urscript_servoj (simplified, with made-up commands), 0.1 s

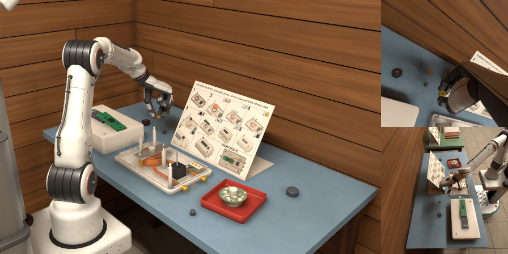R joints -35 19 92 -52 56 53, 644 313 134, 1 1 -100, 98 -21 1, 14, tips 21 47 176, 34 82 178, 9 84 178, -14 60 80, -31 60 73. Torso joints 441. Base. Camera -384 -929 787, 64 65 -41, 72 -70 2
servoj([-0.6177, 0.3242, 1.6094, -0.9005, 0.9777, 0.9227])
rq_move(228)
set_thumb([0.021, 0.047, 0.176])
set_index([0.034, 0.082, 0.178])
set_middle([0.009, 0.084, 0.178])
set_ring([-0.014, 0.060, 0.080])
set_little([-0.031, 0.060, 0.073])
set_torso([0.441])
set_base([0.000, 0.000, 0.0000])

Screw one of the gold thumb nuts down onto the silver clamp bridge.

servoj([-0.5654, 0.1685, 1.7682, -0.8413, 0.9204, 0.8221])
rq_move(255)
set_thumb([0.022, 0.063, 0.171])
set_index([0.032, 0.074, 0.175])
set_middle([0.008, 0.077, 0.175])
set_ring([-0.015, 0.060, 0.079])
